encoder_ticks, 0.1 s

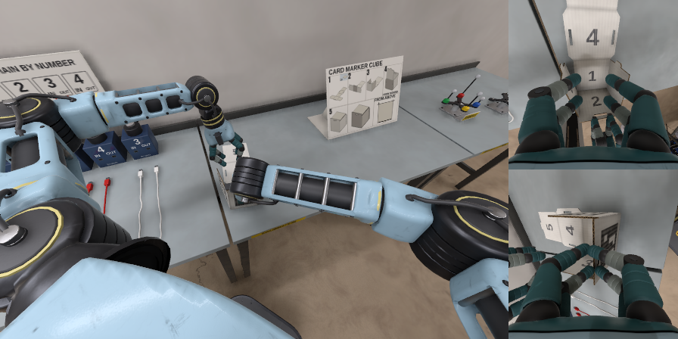R joints 83 -13 -98 88 -125 69 68, 386 227 128, 39 34 -86, -65 -56 -52, 0, tips 19 -11 131, 19 0 124, -19 10 130, -19 -6 130. L joints 91 78 -95 108 -83 76 -19, 450 322 151, 8 -21 -97, 65 -73 21, 33, tips 18 24 131, 19 -24 131, -19 -24 131, -19 24 131. Torso joints 703. Base. Head 30 50. Camera 118 41 599, 56 32 -77, 50 -87 0
2998,1905,931,3047,626,2835,2817,0,19,-11,131,19,0,124,-19,10,130,-19,-6,130,3084,2931,962,3281,1103,2907,1828,33,18,24,131,19,-24,131,-19,-24,131,-19,24,131,703,0,0,2048,2389,2617

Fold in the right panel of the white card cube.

2993,1906,927,3042,626,2828,2815,3,19,-9,130,19,10,130,-19,10,130,-19,-4,129,3069,3016,958,3316,1103,2907,1774,33,18,24,131,19,-24,131,-19,-24,131,-19,24,131,703,0,0,2048,2388,2617
